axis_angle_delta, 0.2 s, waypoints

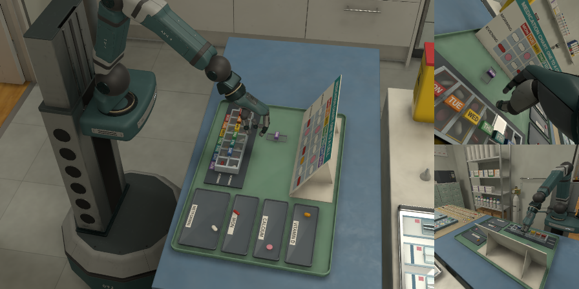R 559 -117 64, 1 -19 -98, 100 0 1, 11, tips 15 29 124, 16 65 125, 6 44 74. Base. Camera 780 -1377 1275, -19 69 -70, 97 23 -3

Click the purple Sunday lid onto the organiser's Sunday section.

position: 4.4 3.2 -1.0; rotation: 0.79 -0.47 0.39 0.6; gripper: 1.0; thumb: 0.0 0.0 0.0; index: 0.0 0.0 0.0; middle: 0.0 0.0 0.0
base: 0.0 0.0 0.0
